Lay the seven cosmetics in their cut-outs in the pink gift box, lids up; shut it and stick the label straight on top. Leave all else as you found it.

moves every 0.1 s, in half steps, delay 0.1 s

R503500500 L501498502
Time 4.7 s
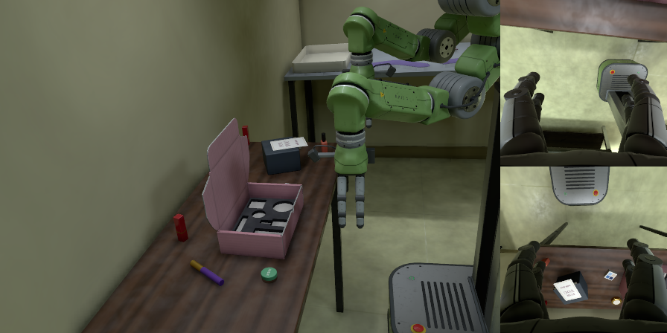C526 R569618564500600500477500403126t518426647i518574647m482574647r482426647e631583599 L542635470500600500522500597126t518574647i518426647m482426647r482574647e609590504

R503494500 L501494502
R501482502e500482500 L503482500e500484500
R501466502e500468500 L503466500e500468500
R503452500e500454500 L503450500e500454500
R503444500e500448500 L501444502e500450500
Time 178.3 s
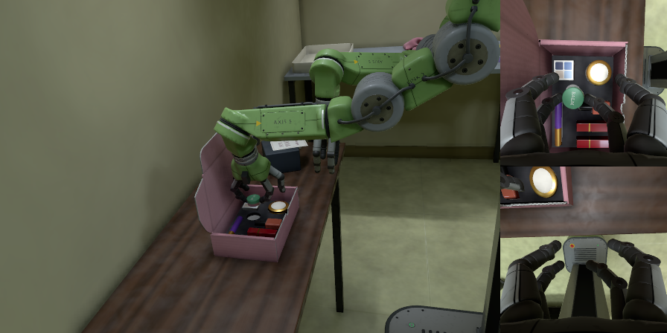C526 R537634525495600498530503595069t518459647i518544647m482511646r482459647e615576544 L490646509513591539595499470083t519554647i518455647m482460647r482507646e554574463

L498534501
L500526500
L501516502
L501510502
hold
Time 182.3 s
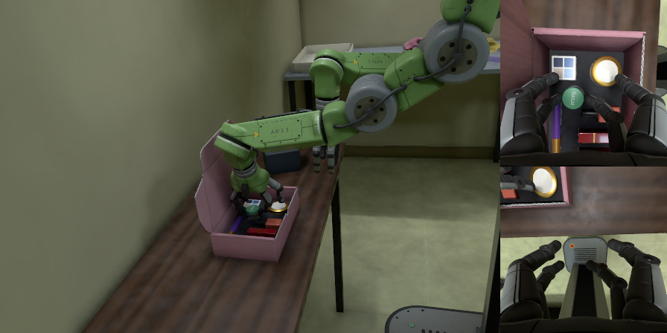C526 R537634525495600498530503595069t518459647i518544647m482511646r482459647e615576544 L489652510513591539596499471083t519554647i518455647m482460647r482507646e552574464

L503504500503502500500
L500504500
L502506499
L503506500
L504506499
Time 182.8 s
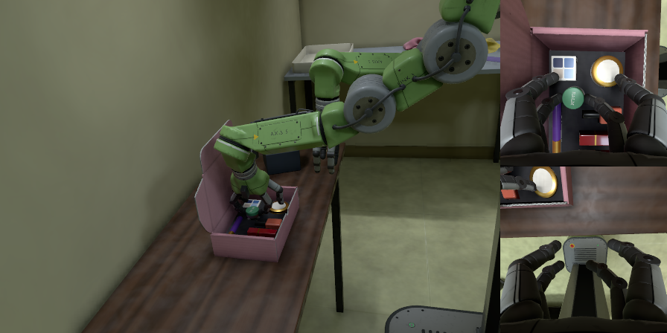C526 R537634525495600498530503595069t518459647i518544647m482511646r482459647e615576544 L489654510513591540595500470083t519554647i518455647m482460647r482507646e552575464

L503502500
L503502500
hold
Lr500499500
Lm500508500r500498500
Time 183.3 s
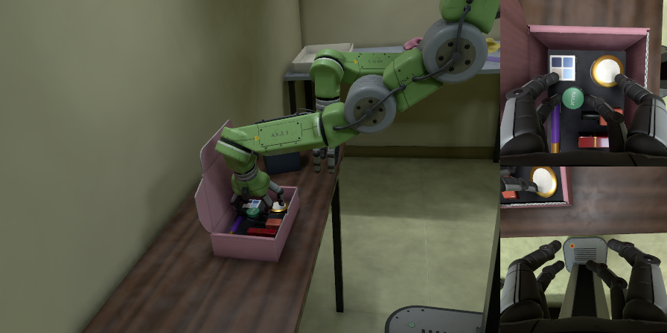C526 R537634525495600498530503595069t518459647i518544647m482511646r482459647e615576544 L489655510512591540595500470083t519554647i518455647m482460647r482507646e552575464

Lr500497499
Lr500494498
L504500499r500491496
L504496499r500489495
L503492500m500507499
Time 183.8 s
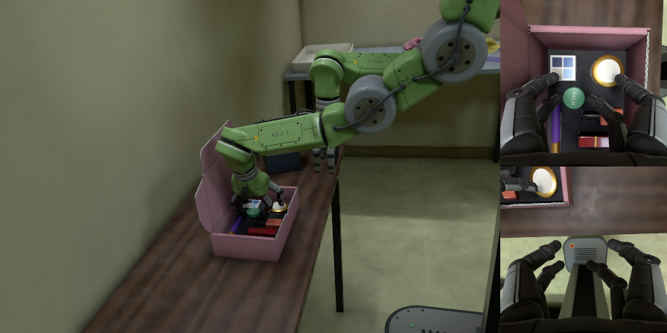C526 R537634525495600498530503595069t518459647i518544647m482511646r482459647e615576544 L489654510513591540595500470083t519554647i518455647m482460647r482508646e552575464

L501488502r500489495
L500486500
L502490499
hold
L503496500r500491496
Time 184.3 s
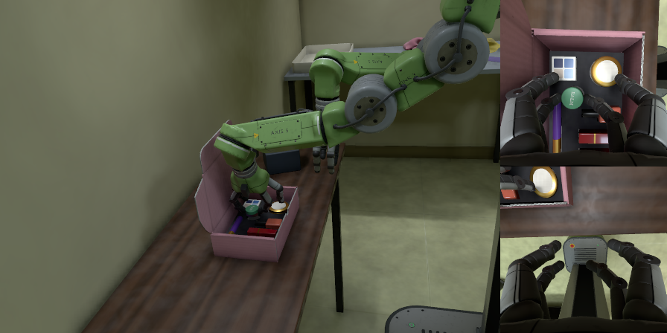C526 R537634525495600498530503595069t518459647i518544647m482511646r482459647e615576544 L489652510513591540595500470083t519554647i518455647m482459647r482506645e552574463

hold
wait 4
L502500499
hold
L502502499
L502504499
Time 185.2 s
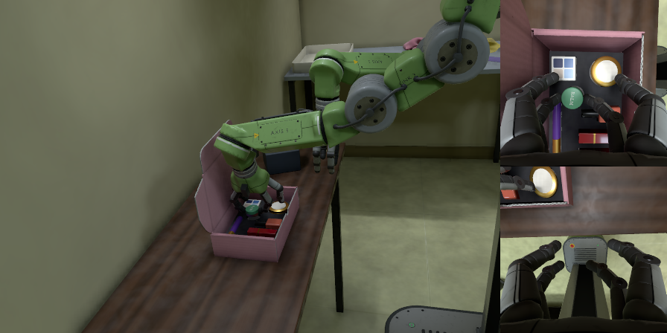C526 R537634525495600498530503595069t518459647i518544647m482511646r482459647e615576544 L489652510513591540595500470083t519554647i518455647m482459647r482506645e552574463

L502508499
L502508499500498500500
L503508500
L503506500
L503504500
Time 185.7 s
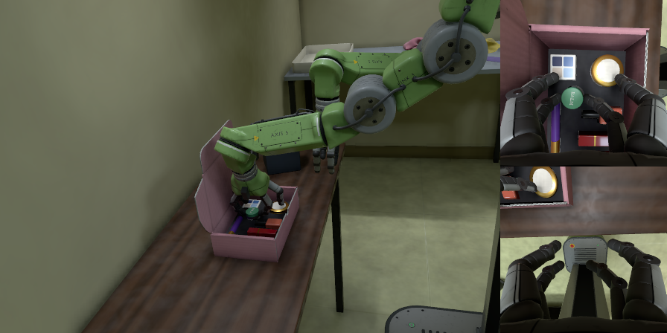C526 R537634525495600498530503595069t518459647i518544647m482511646r482459647e615576544 L489654510513591540596500471083t519554647i518455647m482459647r482506645e552575464

Lr500501500
Lm500507499
Lm500507500
Lr500497500
Lm500506500r500495499
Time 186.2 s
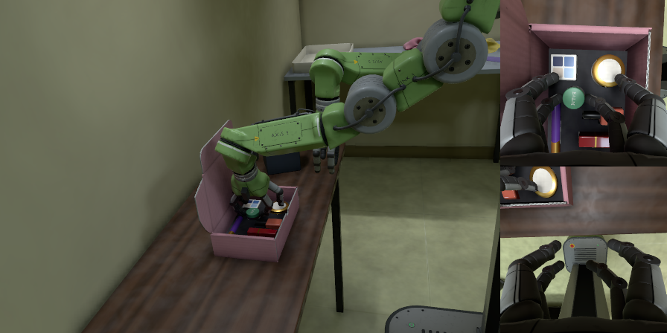C526 R537634525495600498530503595069t518459647i518544647m482511646r482459647e615576544 L488655510512591541596500471083t519554647i518455647m482460646r482509646e552575464

Lm500494500r500503499
Lm500489499r500505499
Lm500488500
Lm500488500r500506500
Lm500491500r500502501
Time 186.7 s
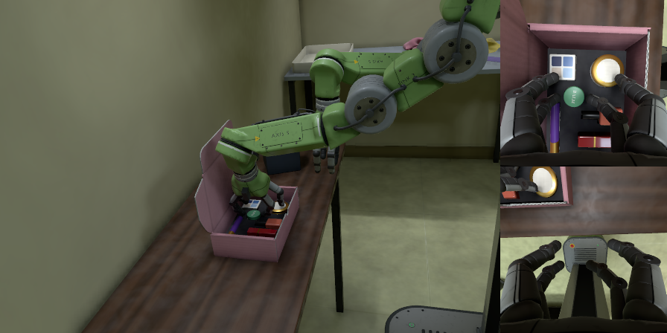C526 R537634525495600498530503595069t518459647i518544647m482511646r482459647e615576544 L489655510512591540596500471083t519554647i518455647m482452646r482513645e552575463

Lm500495500
Lm500500501
Lm500507501r500498501
Lm500511501
Lr500497500
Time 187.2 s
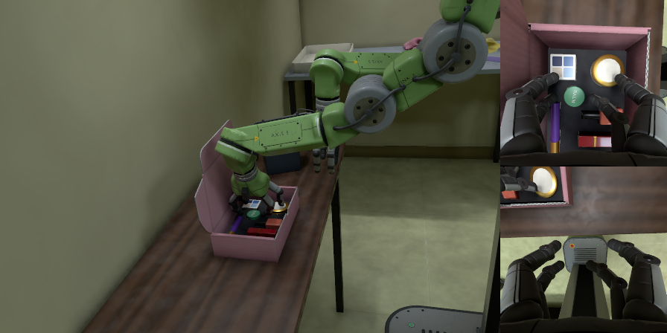C526 R537634525495600498530503595069t518459647i518544647m482511646r482459647e615576544 L488655510512591540596500471083t519554647i518455647m482452647r482515647e552575464

Lm500507500r500496499
hold
Lr500498499
Lr500501500
R501496502500502500500 L506500498r500502500
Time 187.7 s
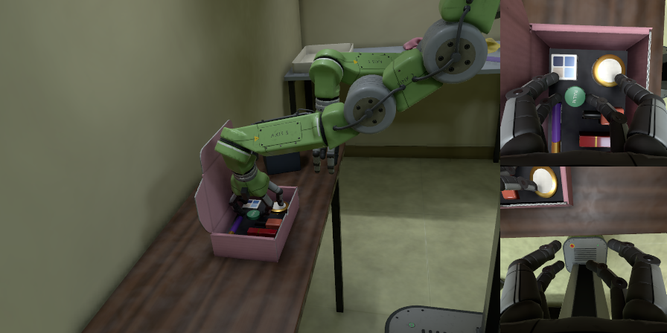C526 R537634525495600498530503595069t518459647i518544647m482511646r482459647e615576544 L488655510512591540596500471083t519554647i518455647m482456647r482511646e552575463

R498492501500506500500 L506496498
R496484501500514500500 L509484498r500502500
R494478502499522498500 L509468498
R490468503499530498500 L513444494
R488462504499536498500 L518424490
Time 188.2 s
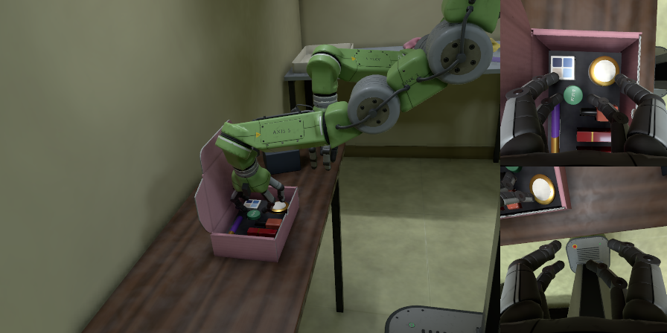C526 R535630526495600498544504590069t518459647i518544647m482511646r482459647e613575544 L490649509512591540596500471083t519554647i518455647m482459647r482514646e555575462

R488460504499538498500 L524408485r500501501
R487460506499540498500 L527400483
R485458504499540498500 L530394480
R485460504499540498500 L532390479
R487460506499540498500 L532388479e521470491
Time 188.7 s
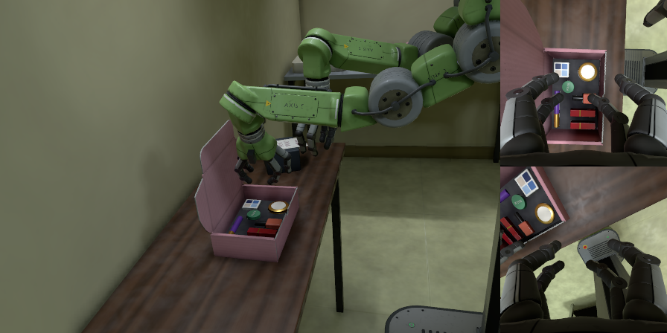C526 R531620527496600499573504569069t518459647i518544647m482511646r482459647e608572543 L497623505512591540596501471083t519554647i518455647m482459647r482515647e564570459

R485458507499540498500e486490499 L532388479e516466492
R487458506499540498500 L532388479
R485460504500538497500 L532392479
R485460504500540497500 L530402480
R487460506499540498500 L526418484
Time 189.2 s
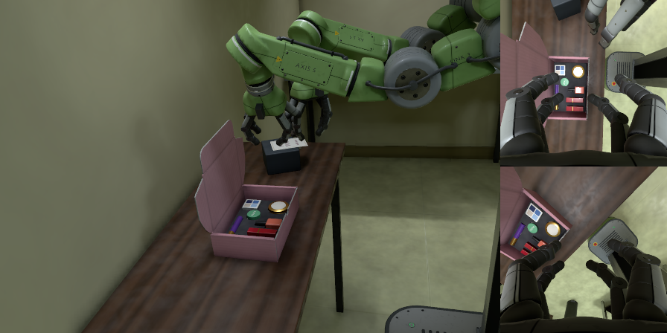C526 R527609528497600499592503539069t518459647i518544647m482511646r482459647e601568542 L504596499512591541596501471083t519554647i518455647m482459647r482515647e570559457

R485458504499540498500e486492499 L520440489e503470497
R485460504499540498500e483496498 L513462494e497484500
R484458505500540497500 L506482498
R484458505500538497500
R487458506500538497500
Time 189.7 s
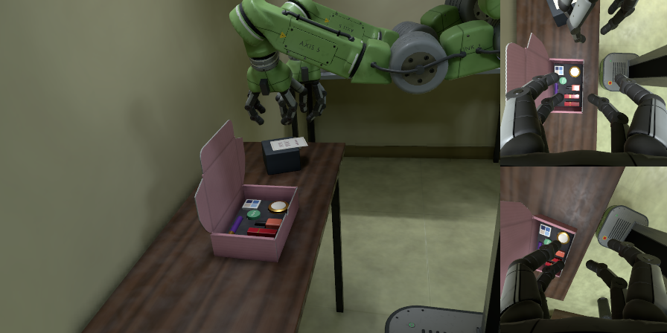C526 R522599530498600499600502504069t518459647i518544647m482511646r482459647e595564541 L507587498512591540596500471083t519554647i518455647m482459647r482515647e570555456

R487460506500540500500 L504498499
R488460504500540500500
R488462504502538499500
R489464506500532497500
R493472503499526498500
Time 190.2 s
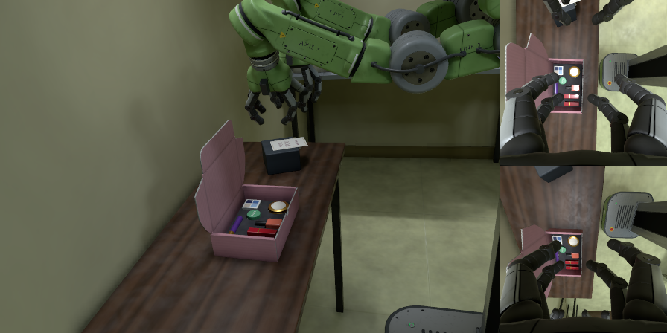C526 R519589531500600500595500470069t518459647i518544647m482511646r482459647e590555541 L507587497513591540596500471083t519554647i518455647m482459647r482515647e571554456

R496482501500518500500
R498488501500510500500
R501494502500504500500
R501496502
hold
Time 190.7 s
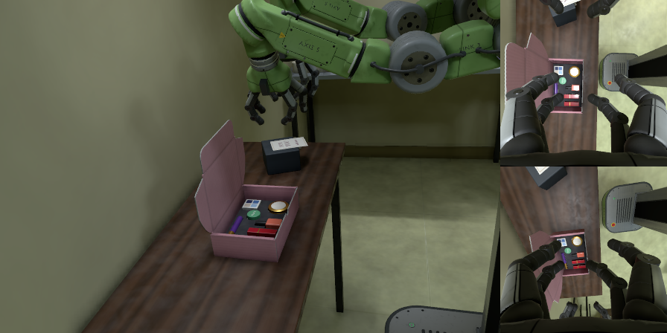C526 R518586531500600500592500462069t518459647i518544647m482511646r482459647e589552541 L507587497513591540596500471083t519554647i518455647m482459647r482515647e571554456

hold
R503500500
R503506500e500504500 L503506500e496508501
R503518500e500516500 L503518500e496520501
R503532500e500530500 L503532500e497532500
R503544500e500544500 L501544502e498542501
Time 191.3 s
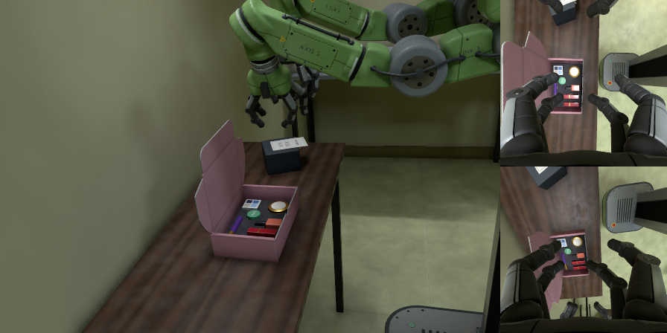C526 R518590531500600500592500462069t518459647i518544647m482511646r482459647e589555541 L507590497513591540596500471083t519554647i518455647m482459647r482515647e571558456

R503550500e500552500 L503552500e498548501
R503550500e500552500 L503550500e498550501
R502546499e499548498 L503546500e497548500
R503544500e497546500 L503544500e497546500
R503546500e498546501 L503546500e497546500
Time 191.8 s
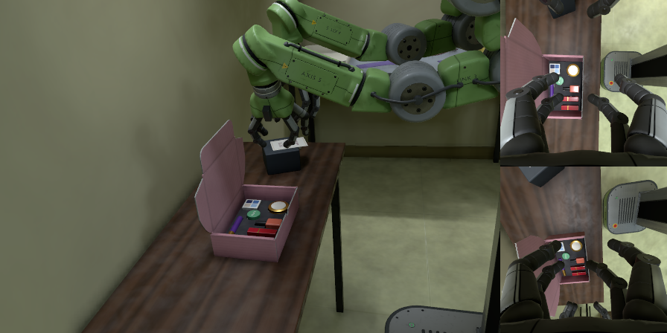C526 R518603531500600500592500462069t518459647i518544647m482511646r482459647e589568541 L507604498513591540596500471083t519554647i518455647m482459647r482515647e571571456

R501544502e498544501 L503544500e497544500
R503542500e497544500 L503542500e497544500
R503540500e497544500 L503540500e496544501
R503544500e500546500 L503544500e496546501
R503544500e500544500 L501542502e497544500
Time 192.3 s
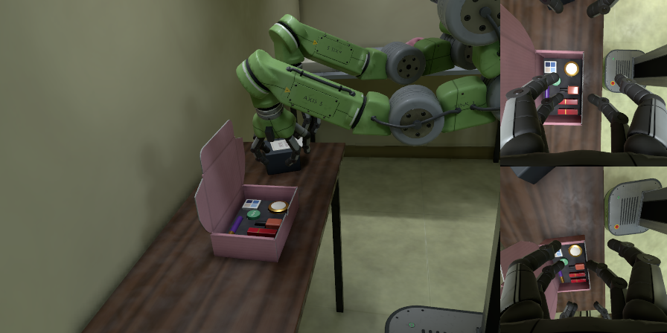C526 R518615531500600500592500462069t518459647i518544647m482511646r482459647e589580541 L507615498513591540596499471083t519554647i518455647m482459647r482515647e571583456

R503542500e498544501 L500542500e497542500
R501536502e497538500 L502534499e497538500
R500524500e497528500 L503524500e496530501
Re497514500 Le496516501
L503502500
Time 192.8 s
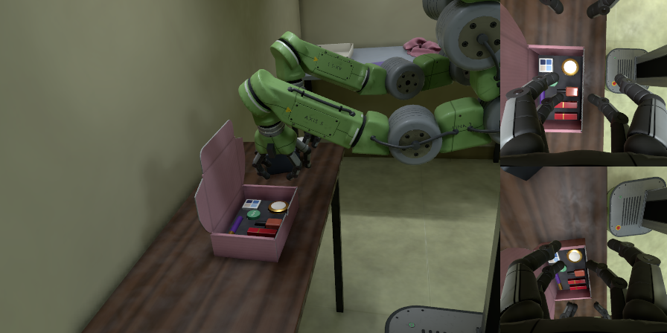C526 R517623531500600500592500462069t518459647i518544647m482511646r482459647e589588541 L507623498513591540596499471083t519554647i518455647m482459647r482515647e570591456

hold
hold
hold
R503500500 B500501501
B499508504
R503500500 B498521509
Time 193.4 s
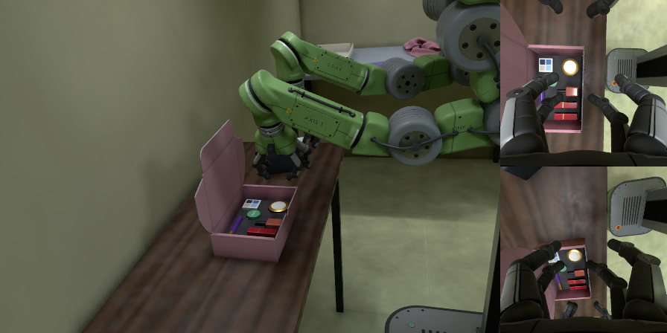C526 R517623531500600500592500462069t518459647i518544647m482511646r482459647e589588540 L507623497513591540596500471083t519554647i518455647m482459647r482515647e570591455

B497536515
B496547519
B496552522
B496551522
B497544519
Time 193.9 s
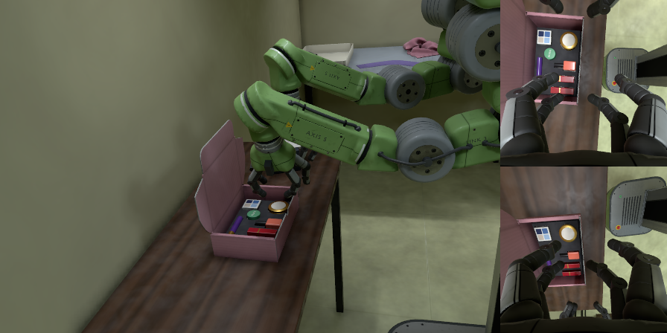C526 R511623503500600500595500468069t518459647i518544647m482511646r482459647e581588515 L503623469510590541597500477083t519554647i518455647m482459647r482515647e569591429

B497533514
B498518508
hold
hold
hold
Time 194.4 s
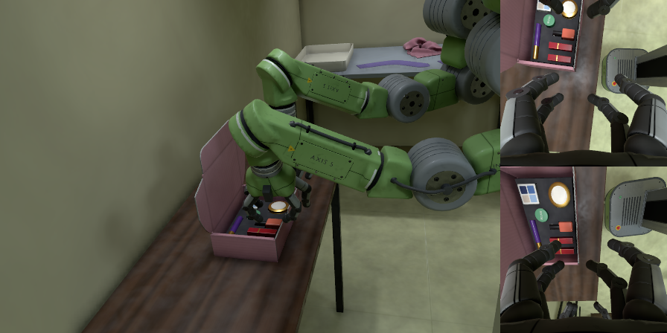C526 R509623488500600500596500471069t518459647i518544647m482511646r482459647e579588505 L502623453509590542598500480083t519554647i518455647m482459647r482515647e569591419

hold
hold
hold
hold
hold
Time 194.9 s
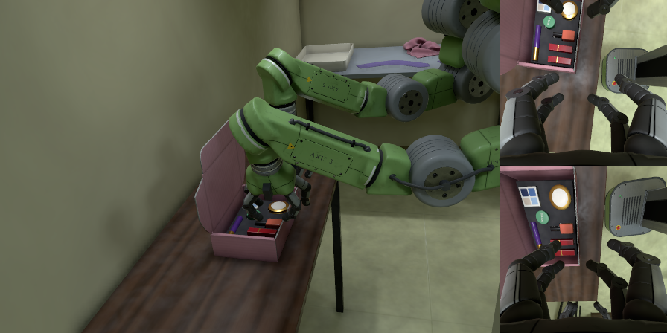C526 R509623488500600500596500471069t518459647i518544647m482511646r482459647e579588505 L501623453509591542598500480083t519554647i518455647m482459647r482515647e569591419

hold
R501510507t500503500i500497500m500512500r500503500 L495494504503500500500t500492500i500503500m500503500r500508500
R499522508t500509500i500491500r500509500 L485488504509502498500t500486500i500509500m500509500
R497544513t500512500i500488500m500510500r500512500e502524506 L472478507515502496500t500484500i500512500m500512500
R492560519t500512500i500488500r500512500e506528508 L458470511521502494500t500488500i500512500m500512500
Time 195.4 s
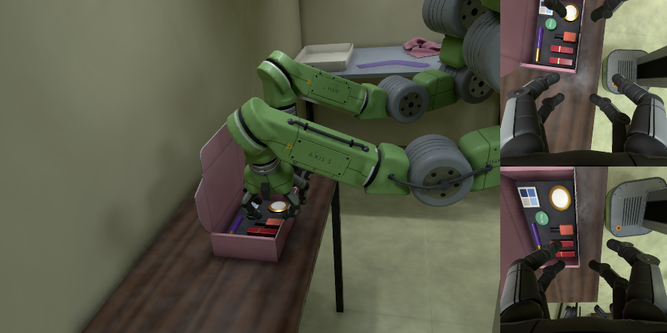C526 R508626489500600500596500471058t518465647i518539647m482520646r482464647e579591506 L499621454510589545598499479068t519544647i518460647m482464647r482521647e565589419

R492572525t500511500i500488500r500511500 L443460515529504492500t500488500i500512500m500512500
R493568523t500506500i500489500r500505500 L433454519536506491500t500488500i500512500m500505500
R497552518t500504500i500494500r500505500 L427450521539504491500t500488500i500505500m500505500
R499534511500502500500i500498500m500498500r500502500 L427450521539504491500t500495500i500505500
R501514504i500498500m500500501r500502500 L427450521539504491500t500498500i500501500m500501500r500499500
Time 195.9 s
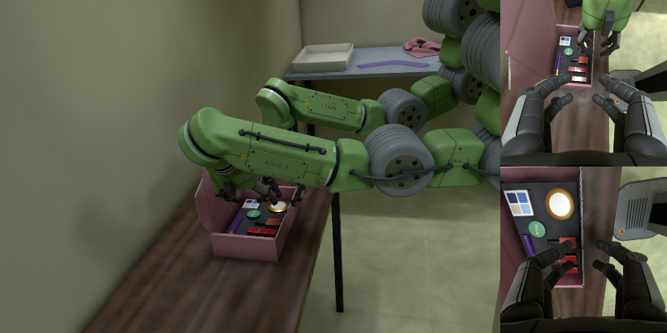C526 R506642495500600500596500471031t518477647i518524647m482522646r482476647e580599508 L483610460519571567597497475035t519526647i518475647m482476647r482523647e544580416

R501504502m500501500e497500500 L428452525538502493500t500496499i500509498m500508498r500493498e414476490
Rm500501500 L430462534538502493500t500497500i500501500m500501500r500500499
L433476541538502493500t500496499i500505499m500505499r500495499
L444486545533500494500t500500501i500498501m500497501r500503501
L456496544527498496500r500503501
